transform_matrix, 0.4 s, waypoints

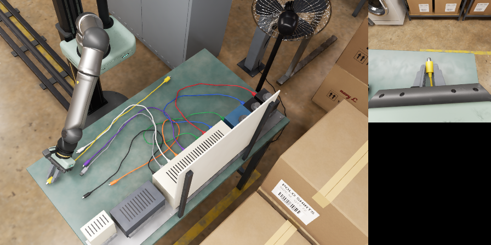R 481 -524 920, 9 -66 -74, -99 -14 0, 17. Camera 1180 -584 2336, -33 39 -86, 68 73 7
matrix: 0.102 -0.990 0.093 0.481 -0.738 -0.138 -0.661 -0.524 0.667 -0.001 -0.745 0.920; gripper: 0.017

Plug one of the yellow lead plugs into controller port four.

matrix: 0.108 -0.989 0.099 0.484 -0.737 -0.147 -0.660 -0.525 0.668 -0.001 -0.745 0.944; gripper: 0.000
